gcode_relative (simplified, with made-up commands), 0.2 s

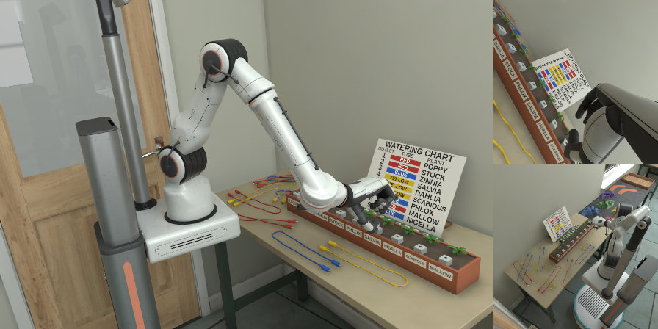R 532 -348 976, 54 -17 -82, 78 46 42, 15, tips 24 41 155, 24 92 157, 9 62 106, -14 57 94, -30 56 84. Base. Camera -225 -1194 1558, 36 87 -33, 91 -41 -10

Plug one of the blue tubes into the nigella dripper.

G91 G1 X0.5 Y-0.4 Z-10.0 A0.0 B0.0 C0.0 S15.1
